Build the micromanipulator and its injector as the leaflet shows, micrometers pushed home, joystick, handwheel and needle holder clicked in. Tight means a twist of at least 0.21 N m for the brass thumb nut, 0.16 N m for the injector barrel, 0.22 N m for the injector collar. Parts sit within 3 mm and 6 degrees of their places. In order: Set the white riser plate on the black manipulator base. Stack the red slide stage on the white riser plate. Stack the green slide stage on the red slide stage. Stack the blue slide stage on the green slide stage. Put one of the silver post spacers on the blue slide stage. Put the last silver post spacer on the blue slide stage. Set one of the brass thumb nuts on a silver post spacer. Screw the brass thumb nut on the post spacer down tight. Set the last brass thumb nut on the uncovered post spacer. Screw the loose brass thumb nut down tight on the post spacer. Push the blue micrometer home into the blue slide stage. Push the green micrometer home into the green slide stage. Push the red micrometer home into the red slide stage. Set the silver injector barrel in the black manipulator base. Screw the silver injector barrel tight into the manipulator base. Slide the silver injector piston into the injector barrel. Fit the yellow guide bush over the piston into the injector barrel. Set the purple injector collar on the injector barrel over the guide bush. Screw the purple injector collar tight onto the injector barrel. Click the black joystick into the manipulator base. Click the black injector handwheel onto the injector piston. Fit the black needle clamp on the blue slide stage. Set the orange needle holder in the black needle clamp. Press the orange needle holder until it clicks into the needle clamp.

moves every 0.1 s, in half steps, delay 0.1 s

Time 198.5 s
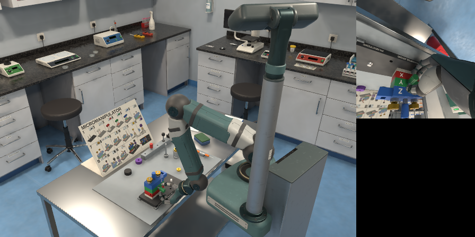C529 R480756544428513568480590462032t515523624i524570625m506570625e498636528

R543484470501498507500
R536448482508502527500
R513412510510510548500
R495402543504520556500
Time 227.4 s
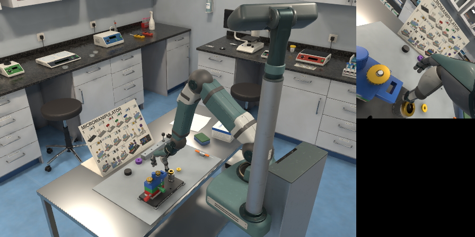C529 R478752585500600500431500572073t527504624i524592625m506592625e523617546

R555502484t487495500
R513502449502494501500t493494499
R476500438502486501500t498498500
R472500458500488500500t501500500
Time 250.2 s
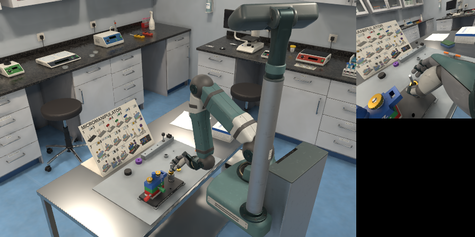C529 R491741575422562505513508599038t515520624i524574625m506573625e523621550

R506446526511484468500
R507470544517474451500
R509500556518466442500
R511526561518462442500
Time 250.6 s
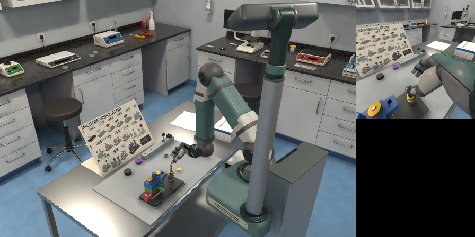C529 R493735581439579502501498600038t515520624i524574625m506573625e532608545

R512542564515460443500
R514556565513458443500
R515568563513454445500
R512578555509456452500
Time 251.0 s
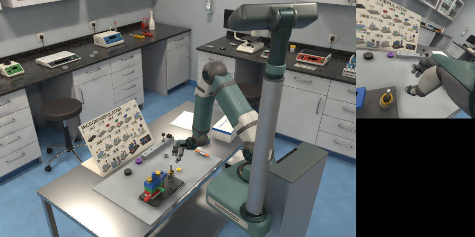C529 R497748595481598499464494593038t515520624i524574625m506573625e533613551

R509582541507462462500
R507570525504474476500
R504546510503488488500
R501522503
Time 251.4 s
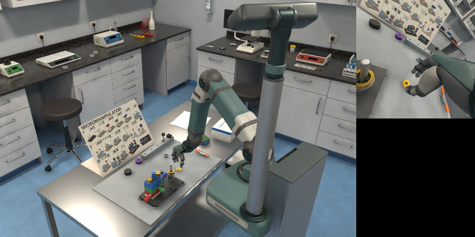C529 R499761601500600499447501585038t515520624i524574625m506573625e531625558

R500510500
R500506500
hold
R500500500500500500500
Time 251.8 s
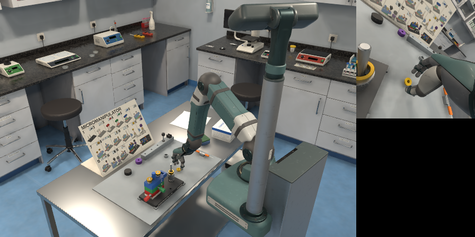C529 R499764601500600500446500584038t515520624i524574625m506573625e530626559

hold
hold
R500512500
R500524500
R500528500
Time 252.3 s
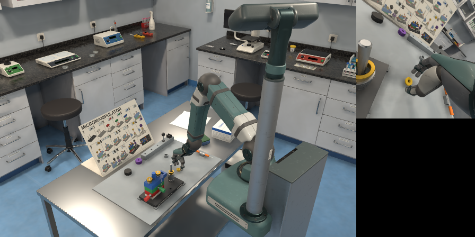C529 R499766601500600500446500584038t515520624i524574625m506573625e530628560

R498522499
R500512500
hold
hold
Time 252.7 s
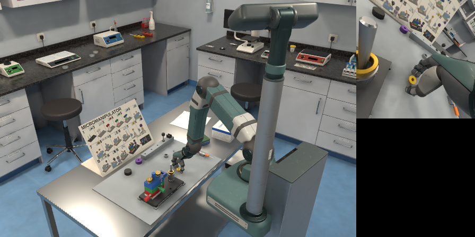C529 R499769601500600500446500584038t515520624i524574625m506573625e529631561

hold
Rt500506500i500495500m501495500
hold
Ri500495500m500495500
Rt500504500i500495500m500495500
Rt499504500i500495500m500495500
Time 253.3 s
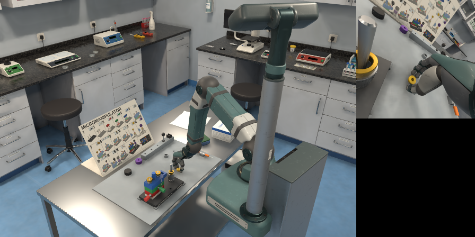C529 R499769601500600500446500584027t516526624i524568625m506568625e529631561

Rt499504500i500495500m500495500
Rt500504500i500495500m500495500
Rt500502500i500494500m500495500
Rt500501500i500499500m500499500
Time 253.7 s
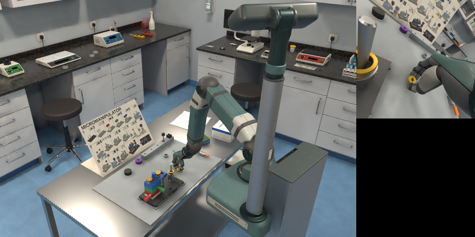C529 R499769601500600500446500584019t515529625i524563626m507562626e529631561

Rt501506499i499498499m500498499
Rt501510497i499497498m500497498
Rt501512496i499495498m500496497
R497484497t501511497
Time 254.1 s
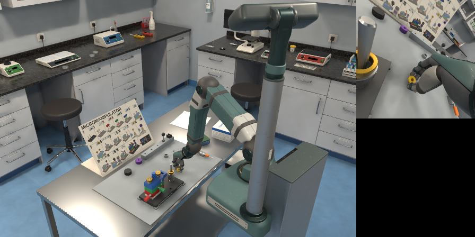C529 R499769601500600500446500584017t515530624i524563625m507561625e529631561

R497458492500498500500i499493498m499495498
R492428473500496500500
R481402447500490500500
R473388426500486500500
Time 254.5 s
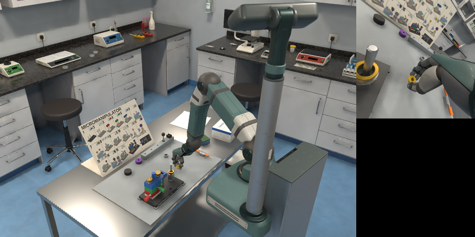C529 R497756596500600500443500582017t515530624i524563625m506561625e530618553

R469386413500482500500
R469402413498482499500
R470426418498482499500
R476458438498486499500
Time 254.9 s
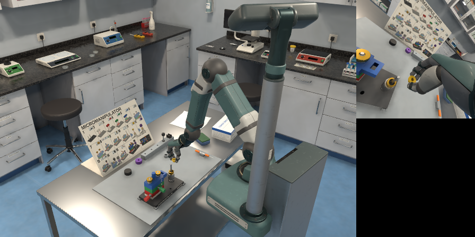C529 R492737581500600500434500575017t515530624i524563625m506561625e534600536

R485490468
R493508491
R496512498
R499508497
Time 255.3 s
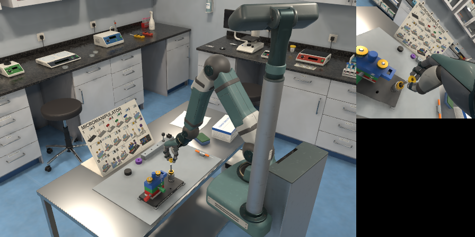C529 R489735575500600500431500572017t515530624i524563625m506561625e533599534

R499504497
hold
hold
hold
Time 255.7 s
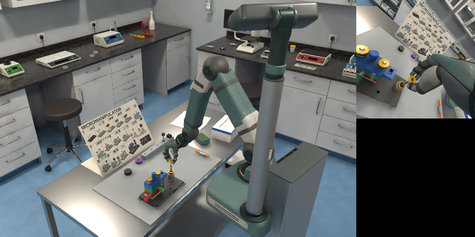C529 R489735574500600500431500572017t515530624i524563625m506561625e533600534

hold
R501508503497506501500
R500516506494510504500
R500516506
R499512502
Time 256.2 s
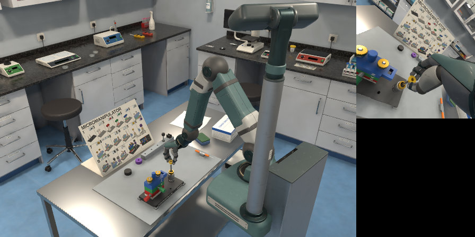C529 R489738575498600497434501575017t515530624i524563625m506561625e532602536

R500506500
hold
R502502501
hold
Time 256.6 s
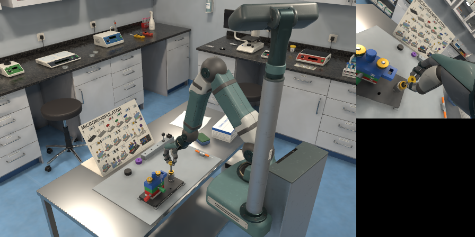C529 R489739575498600497434501575017t515530624i524563625m506561625e531602537

R501504498
R501518498
R500534500t500511497m500496499
R499540502
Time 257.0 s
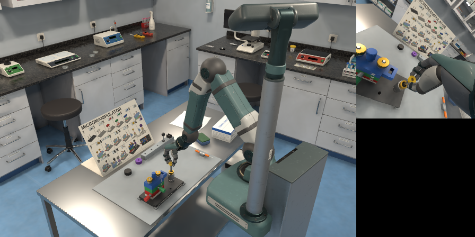C529 R489741575498600497434501575017t515530624i524563625m506561625e529605539

R502540501
R503530499
R501520498
hold
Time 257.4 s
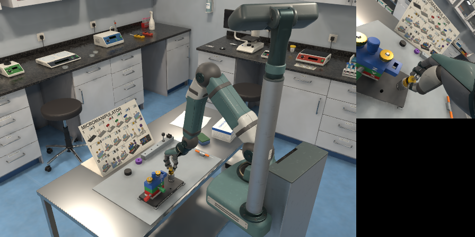C529 R489748575498600497434501575016t514530624i524562625m506561625e526610542

hold
hold
R502502501t502508498i499495499m500497499
Rt501503500i500498500m500499500
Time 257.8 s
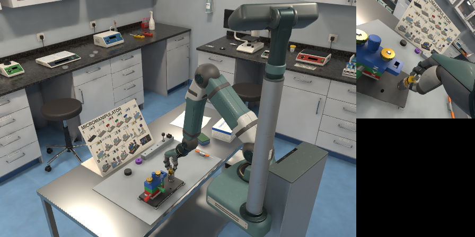C529 R489749575498600497434501575017t514530624i524563625m506561625e526611542

R500504500t500499500i500501500m500501500
R500506500t499497500i500503500m500503500
hold
hold
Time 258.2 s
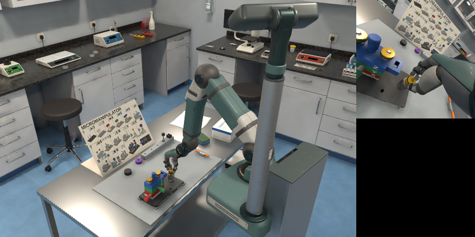C529 R489750575498600498434501575021t514527624i524565626m506561624e526611543

hold
Rt500501500m500504502
hold
Rt501492500i500508500m500516502
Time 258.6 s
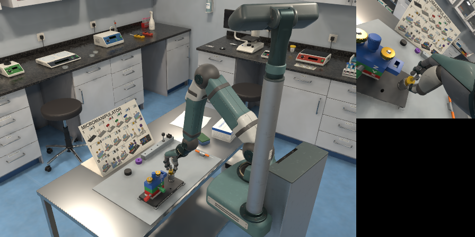C529 R489750575498600498434501575022t513527624i524566626m506562624e526611543

Rt501486500i500514500m500525502
Rm500525501
Rt501493500m500507500
Rm500497500
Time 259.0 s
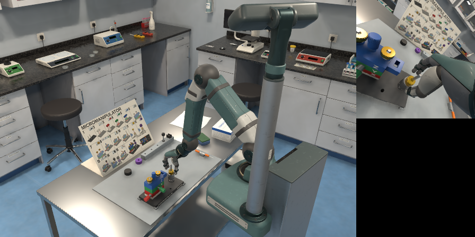C529 R489750575498600497434501575053t514515624i524579626m506585626e525611543

Rm500495500
R500488500
R500462500
R492438508m500499500
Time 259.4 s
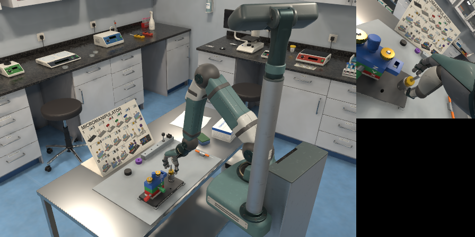C529 R489745575498600497434501575052t515514625i524580626m506581626e527609541

R470428529
R442444554500498500500
R421478573501496498500
R411510582501496498500
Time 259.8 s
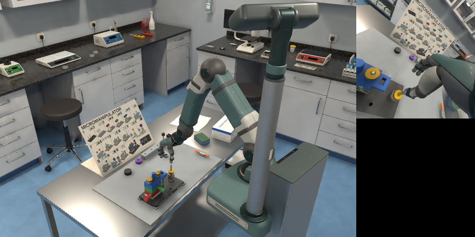C529 R479736585499600498433501574051t515514625i524580626m506580626e529605538

R410528586503496499500
R410538584
R413546583502496501500
R415554579
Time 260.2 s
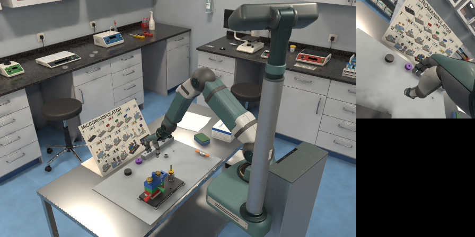C529 R458745604500600498431502572051t515514625i524580626m506580626e520620547

R416560580504498502500
R424562572504498502500
R438560559504498502500
R459554541504498502500
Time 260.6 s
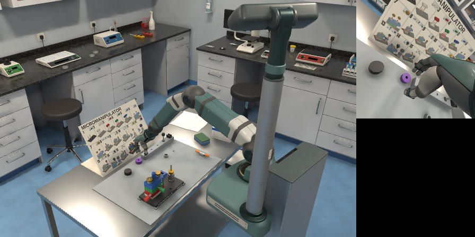C529 R444755617501600499430501572051t515514625i524580626m506580626e513643553

R481540520
R495528507
R500516500
R502510501
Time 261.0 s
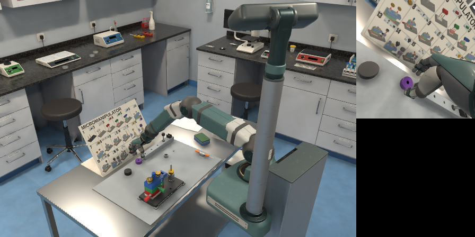C529 R442762620500600500430500571051t515514625i524580626m506580626e512652554

hold
hold
hold
R501516498
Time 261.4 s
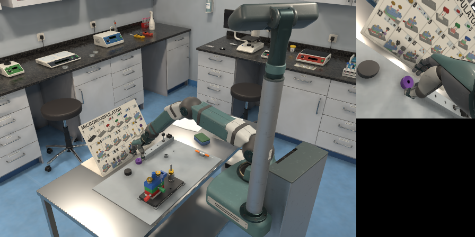C529 R442762620500600500430500571051t515514625i524580626m506580626e512652555

R501530498
R501534498
R500526500
R500514500
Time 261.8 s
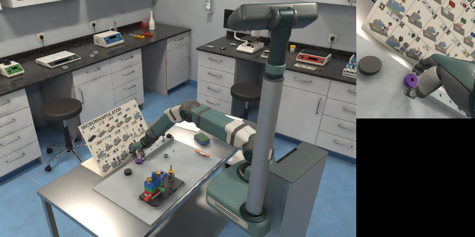C529 R442768620500600500430500571051t515514625i524580626m506580626e511657555

hold
hold
Rt500505500i500495500m500495500
hold
Rt500505500i500494500m500494500
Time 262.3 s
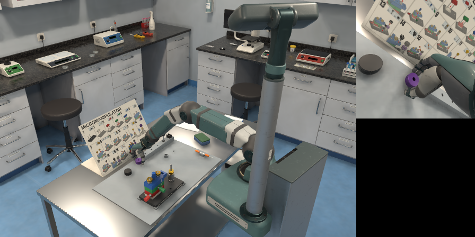C529 R442769620500600500430500571047t515516625i524577626m506577626e511658555

Rt500504500i500494500m500494500
Rt500504500i500494500m500494500
Rt500504500i500494500m500494500
Rt500505500i500494500m500494500
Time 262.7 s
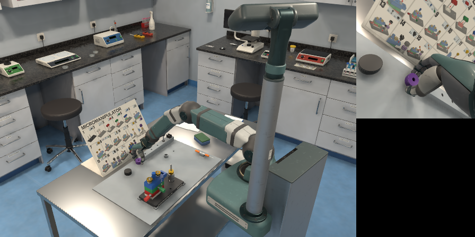C529 R442769620500600500430500571034t515521625i524569626m506570626e511658555

Rt500501500i500498500m500499500
Rt500508498i499496498m500497498
Rt501515497i499493498m500494497
R503496499t502520495i499491497m500491496
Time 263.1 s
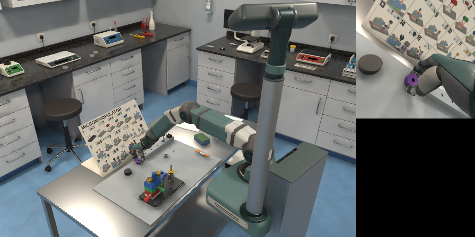C529 R442769620500600500430500571031t515522624i524568625m506568625e511658555

R508476492i499491498
R518452484i499490498m500490497
R543432460
R571426435
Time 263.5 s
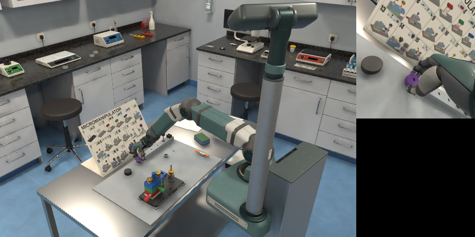C529 R446760616500600500430499571030t515523624i525567626m506568625e513645554

R586424419
R590428414
R594432412
R595436410
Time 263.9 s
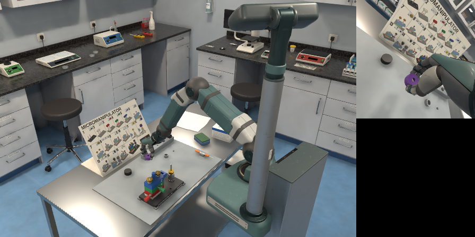C529 R462747600499600501430499571030t515523624i525567626m506568625e521619546

R597438409
R596444411498502499500
R586460419
R569478434
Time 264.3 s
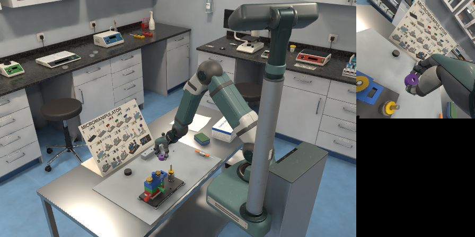C529 R484734580499600501431498572030t515523624i525567626m506568625e532601535

R541498461497500497500
R515510485
R503512499
R499508502
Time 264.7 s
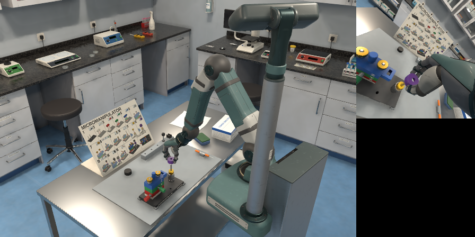C529 R489734574500600500431500572030t515523624i525567626m506568625e533599534

R500504500
R500504500
hold
hold
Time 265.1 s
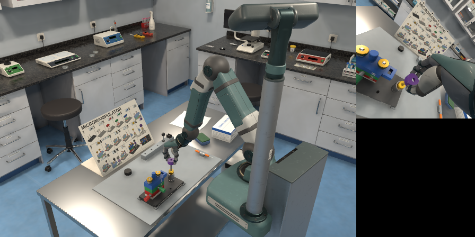C529 R489735575500600500431500572030t515523624i525567626m506568625e533600535

hold
hold
R499512502499504502500
R499526502497506503500
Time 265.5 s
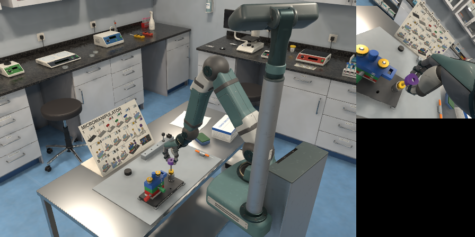C529 R489736575500600500431500573030t515523624i525567626m506568625e532601535

R497530501497506503500
R497524501498504504500
R499518502
R502514501
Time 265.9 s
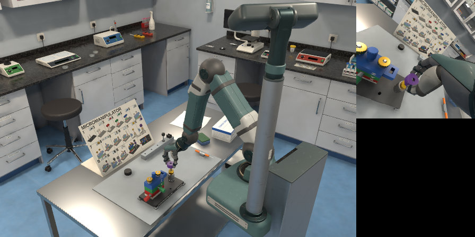C529 R488741575498600498434500575030t515523624i525567626m506568625e529605538

hold
hold
hold
R500520500
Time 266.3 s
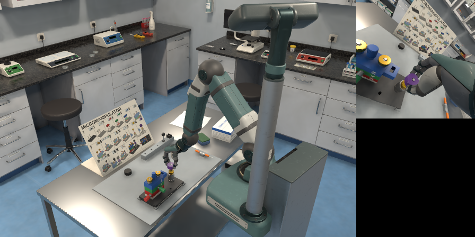C529 R489742575498600499434500575030t515523624i525567626m506568625e529605539

R500540500t503519495i498490497m500491497
R500538500
R499522502
R500510500
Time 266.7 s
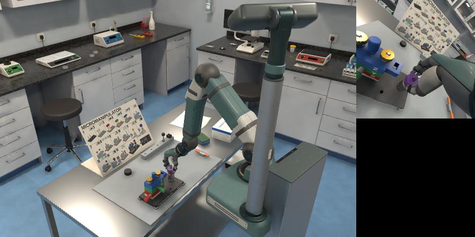C529 R488749575498600499434500575030t516523624i525567626m507568625e526610542

hold
hold
hold
R503500499
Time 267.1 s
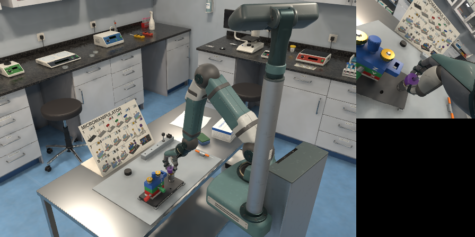C529 R488749575498600499434500575030t517523624i525567626m507568625e526611542

R503494499
R499498502
R497502503
R498504499
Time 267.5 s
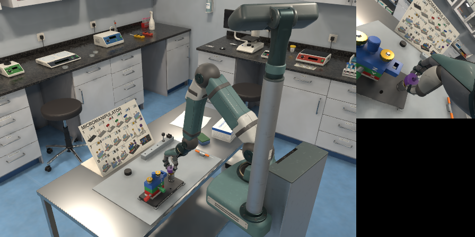C529 R488749575498600499434500575030t517523624i525567626m507568625e526610542

R503504497
R506506496
R507506494
R505506498498502499500t500518496
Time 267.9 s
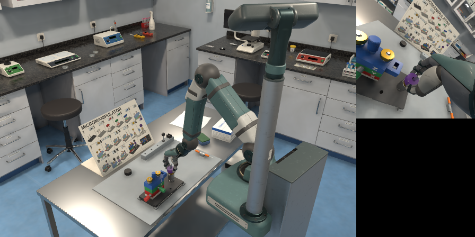C529 R489749575498600499434499575030t517523624i525568626m507568625e526611542

R500504504
R497502501500500500500
R495498496
R499500497
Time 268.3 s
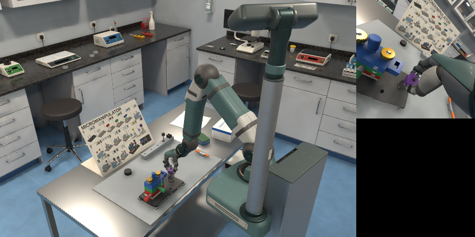C529 R489750575498600498434500575030t515523624i524567625m506568625e525611542

R500500500
hold
hold
R500502500
R500504500
